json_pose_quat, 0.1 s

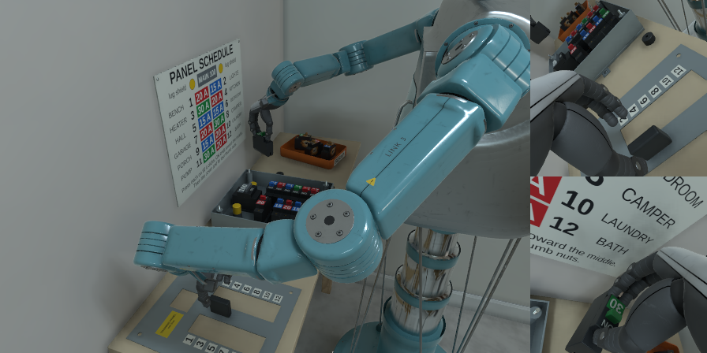R 526 -159 167, 0 0 -100, 85 -52 0, 37, tips 15 20 124, 24 72 125, 6 72 125. L 429 367 63, 0 0 -100, 4 100 0, 52, tips 15 -13 124, 24 -80 126, 6 -80 126. Base. Camera 137 806 631, 32 -80 -51, -94 -35 -3
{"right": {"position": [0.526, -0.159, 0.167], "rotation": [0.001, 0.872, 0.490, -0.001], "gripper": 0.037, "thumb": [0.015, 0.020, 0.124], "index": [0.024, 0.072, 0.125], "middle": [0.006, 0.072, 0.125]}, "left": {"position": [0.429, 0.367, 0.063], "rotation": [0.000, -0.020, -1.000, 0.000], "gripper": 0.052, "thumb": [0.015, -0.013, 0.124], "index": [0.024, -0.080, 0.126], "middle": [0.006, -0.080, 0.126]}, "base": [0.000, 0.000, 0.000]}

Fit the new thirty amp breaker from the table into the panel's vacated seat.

{"right": {"position": [0.518, -0.143, 0.167], "rotation": [-0.001, 0.828, 0.561, 0.000], "gripper": 0.022, "thumb": [0.018, 0.056, 0.112], "index": [0.022, 0.053, 0.120], "middle": [0.005, 0.054, 0.119]}}
